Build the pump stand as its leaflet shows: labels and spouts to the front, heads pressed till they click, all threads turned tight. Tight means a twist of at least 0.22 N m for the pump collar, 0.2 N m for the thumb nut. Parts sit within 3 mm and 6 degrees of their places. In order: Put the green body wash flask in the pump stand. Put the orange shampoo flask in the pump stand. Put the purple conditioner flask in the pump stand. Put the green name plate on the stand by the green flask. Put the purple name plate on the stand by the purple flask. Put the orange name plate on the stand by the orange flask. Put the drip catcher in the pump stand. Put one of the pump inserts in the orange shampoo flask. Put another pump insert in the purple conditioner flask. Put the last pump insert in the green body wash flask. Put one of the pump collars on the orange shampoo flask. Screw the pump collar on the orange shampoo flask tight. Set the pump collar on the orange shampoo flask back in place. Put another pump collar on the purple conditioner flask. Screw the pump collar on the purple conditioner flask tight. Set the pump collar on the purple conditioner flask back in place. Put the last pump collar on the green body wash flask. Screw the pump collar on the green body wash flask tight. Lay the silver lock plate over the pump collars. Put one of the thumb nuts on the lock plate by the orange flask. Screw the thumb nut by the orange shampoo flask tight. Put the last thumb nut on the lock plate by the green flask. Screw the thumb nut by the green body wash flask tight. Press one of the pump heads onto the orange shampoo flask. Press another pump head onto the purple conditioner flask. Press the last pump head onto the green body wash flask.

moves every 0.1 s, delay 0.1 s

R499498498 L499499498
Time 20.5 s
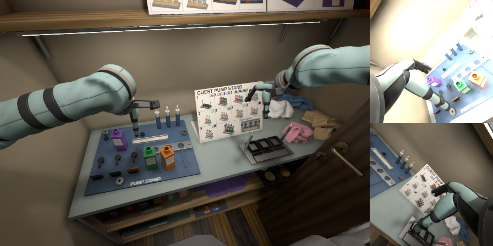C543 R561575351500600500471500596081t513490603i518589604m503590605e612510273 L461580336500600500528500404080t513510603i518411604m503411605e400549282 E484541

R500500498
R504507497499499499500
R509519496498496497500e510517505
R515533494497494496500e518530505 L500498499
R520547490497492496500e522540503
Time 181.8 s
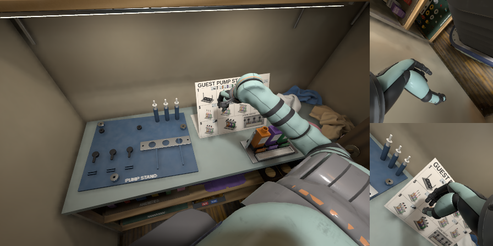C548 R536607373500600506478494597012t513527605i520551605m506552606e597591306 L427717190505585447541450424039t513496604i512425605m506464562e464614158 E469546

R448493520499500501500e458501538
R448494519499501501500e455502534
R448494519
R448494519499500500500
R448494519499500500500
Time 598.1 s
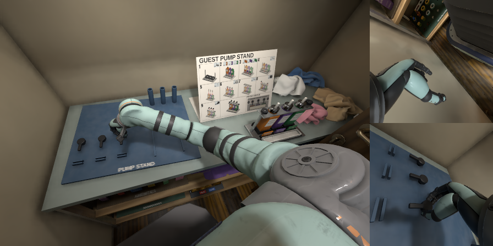C551 R438633339500600500411500546022t513521604i520556605m505556605e530602315 L432716183505585447541450424039t513496604i512425605m506464562e467610152 E469546

R500486499
R500479499t502518494
R501477500t501508498i500496499m500495499
R501481500t501505499i500496500m500496500
R501486499t499487506i501506503m501505504
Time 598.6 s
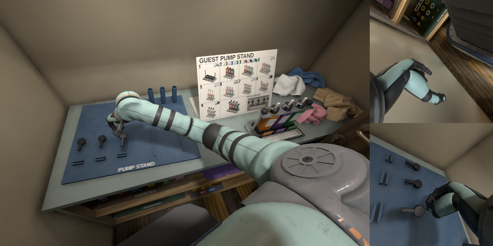C551 R438624339500600500411500546000t514540599i519547603m505545602e529599317 L432716183505585447541450424039t513496604i512425605m506464562e467610152 E469546

R501491499t498492505i501501502m501501503
Rt499495504i501499501m501499502
Rt499502501i500496500
Rt500497500i500502500m500504500
R501497499t500490500i500508500m500511500
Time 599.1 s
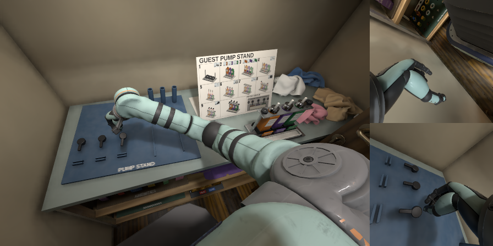C551 R438622339500600500411500546002t513532604i520548605m506546605e529598317 L432716183505585447541450424039t513496604i512425605m506464562e467610152 E469546

R501495499t500484500i500514500m500516500
R501495500t500483500i500516500m500517500
R501495500
R501495499
R501496499
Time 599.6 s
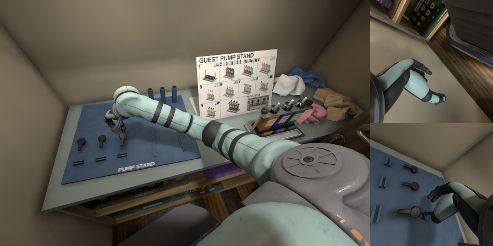C551 R438621339500600500411500546040t513513604i520566605m506566605e529598318 L432716183505585447541450424039t513496604i512425605m506464562e467610152 E469546

hold
hold
hold
R502500498502501503500t500502500i500498500m500498500
R504502497505502507500t500504500m499499500
R506504496506503509500t501509499i500496500m499496500
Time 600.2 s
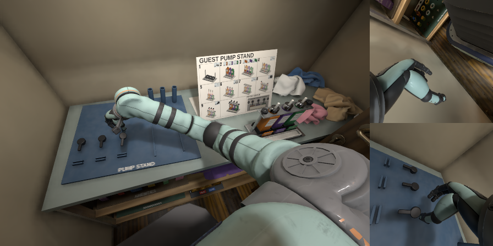C551 R439621338495600503412494547039t513514604i520565605m506566605e532600317 L432716183505585447541450424039t513496604i512425605m506464562e467610152 E469546

R506505496507503510500t500502500i500499500m500499500
R506505496508503510500t500498500
R506505495507503510500
R505506495507503510500
R505506496508503510500
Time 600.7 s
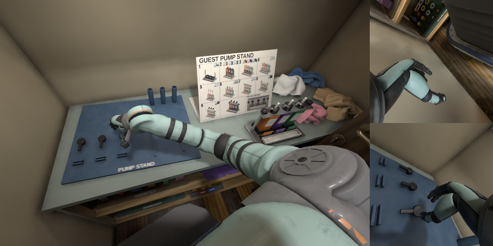C551 R441625337477596517418472550037t513515604i520564605m506565605e541608310 L432716183505585447541450424039t513496604i512425605m506464562e467610152 E469546

R505506496508504510500
R505506496507503509500
R501508498505502506500
R498511501503501503500
R497512503
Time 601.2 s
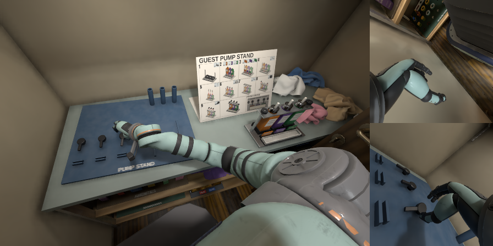C551 R441629336466590528425456550037t513515604i520564605m506565605e546614303 L432716183505585447541450424039t513496604i512425605m506464562e467610152 E469546

R496511504
R497507503
R499503501
hold
hold
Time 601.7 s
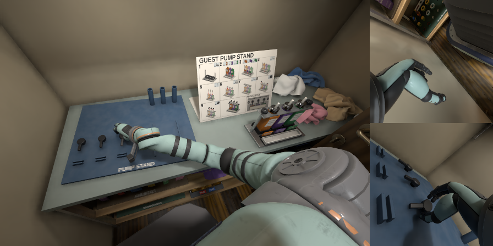C551 R440633338466590529425456550037t513515604i520564605m506565605e545614302 L432716183505585447541450424039t513496604i512425605m506464562e467610152 E469546

hold
Rt500504500i500495500m500496500
hold
Rt500504500i500495500m500496500
Rt500503500i500495500m500496500
Rt500503500i500495500m500496500
Rt500503500i500501500m500496500
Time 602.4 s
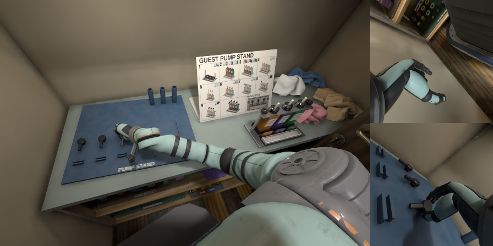C551 R440633338466590529426456550027t513519604i520558605m506559605e545614302 L432716183505585447541450424039t513496604i512425605m506464562e467610152 E469546

Rt500499500i500501500m500496500
Rt500505499i499496499m500498499
Rt501516496i499490498m499494498
Rt501517496
Rt501518495i499490498m500492497
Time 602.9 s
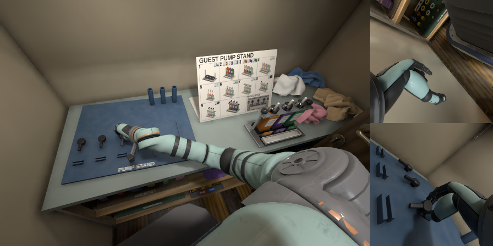C551 R440633338466590529425456550024t513521604i520557605m505557605e545614302 L432716183505585447541450424039t513496604i512425605m506464562e467610152 E469546

Rt502519494i498489497m500491496
R500496499t502520494i498488497m500490496
R500493499
R501486500
R501479500
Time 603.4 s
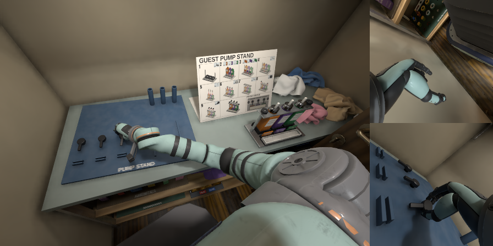C551 R440631338466590529425456550023t513521604i520557606m505556605e545614303 L432716183505585447541450424039t513496604i512425605m506464562e467610152 E469546

R501477500
R501481500
R500486500
R500492500
R500495499e501498503
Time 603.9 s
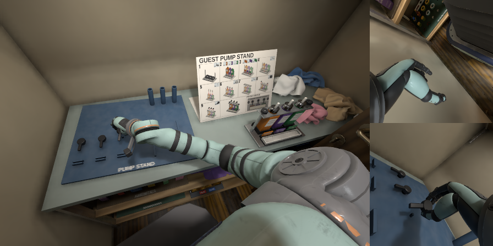C551 R440622338466590529425456550023t513521604i520556606m505556605e543613305 L432716183505585447541450424039t513496604i512425605m506464562e467610152 E469546

hold
R501498500
hold
hold
Re498505492
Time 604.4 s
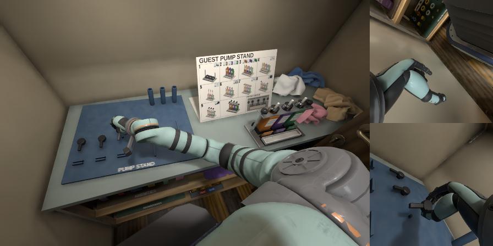C551 R440622338466590529425456550023t513521604i520556606m505556605e544612306 L432716183505585447541450424039t513496604i512425605m506464562e467610152 E469546

Re492513478
Re487518468
Rt502523492i498487496m500490496e484517465
Rt503526491i498485495m500488496e483513466
Rt503528489i498484494m499487495
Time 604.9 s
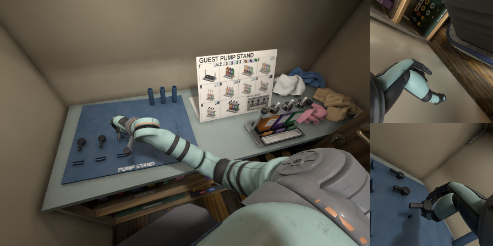C551 R440622338466590528425456550022t513521604i520556606m506556605e537620290 L432716183505585447541450424039t513496604i512425605m506464562e467610152 E469546

Re496503491
Ri497485495
hold
Rt503524492i497487496m500489496
R503498499t502520494i498488497m500491497
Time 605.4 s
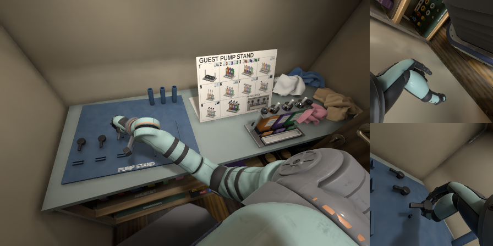C551 R440622338466590529426456550022t513522604i520556605m505556605e536620288 L432716183505585447541450424039t513496604i512425605m506464562e467610152 E469546

R511495501499500500500e513498509
R523492503499499499500e523497516
R536489504498498498500e531497514
R547486506497498497500t502522492i498487495m500490496
R552484506497498496500t503525491i498486495m500489495
